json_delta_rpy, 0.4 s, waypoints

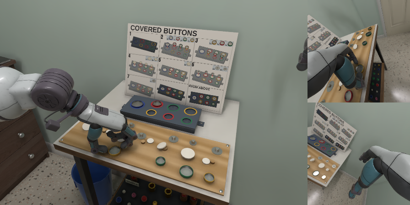R 663 -413 325, 0 0 -100, 100 0 0, 119, tips 21 -14 152, 30 130 154, 6 130 155. L 672 11 10, 2 -4 -100, -54 84 -4, 23, tips 24 -28 133, 25 -87 135, 9 -54 93. Camera 283 -259 486, 78 28 -55, 33 -94 -1

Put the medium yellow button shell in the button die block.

{"right": {"position": {"x": -0.1, "y": 0.0, "z": 0.0}}, "left": {"position": {"x": -0.1, "y": -0.2, "z": -4.0}, "rotation": {"roll": 0.0, "pitch": -0.1, "yaw": 0.0}, "grip": 0.13, "thumb": {"thumb_x": 0.1, "thumb_y": -3.1, "thumb_z": -0.8}, "index": {"index_x": 1.0, "index_y": 7.2, "index_z": 0.0}, "middle": {"middle_x": 0.0, "middle_y": -0.1, "middle_z": -0.3}}}
